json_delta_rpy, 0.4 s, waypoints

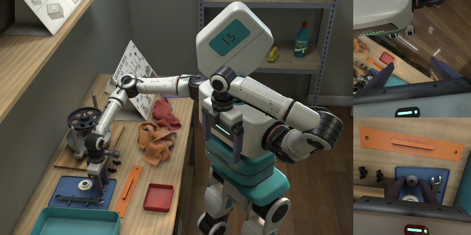R 506 -350 16, 1 0 -100, 76 65 1, 54. L 272 139 447, 0 0 -100, 0 100 0, 128. Base. Camera 951 866 1330, -46 -65 -61, -80 60 -4

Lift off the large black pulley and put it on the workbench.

{"right": {"position": {"x": -1.3, "y": -2.4, "z": 20.6}, "rotation": {"roll": 0.0, "pitch": 0.1, "yaw": 0.0}}}
